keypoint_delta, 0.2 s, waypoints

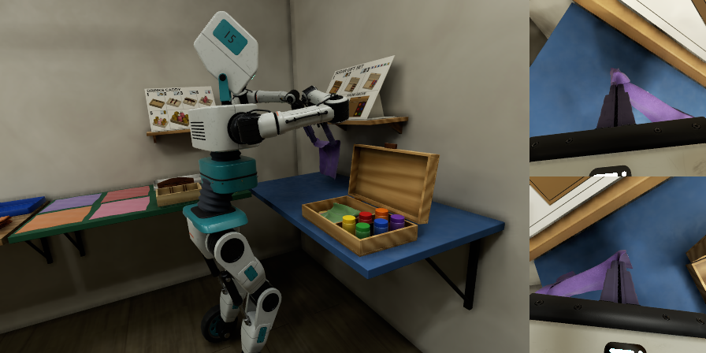R 320 172 1335, 42 89 18, -19 28 -94, 2. L 255 173 1492, 42 90 15, 80 -29 -52, 2. Base. Camera 1234, -2 23 97, 100 8 0

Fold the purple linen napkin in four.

R502502497501501491502498500 L500501503494502508501499503 B500500500
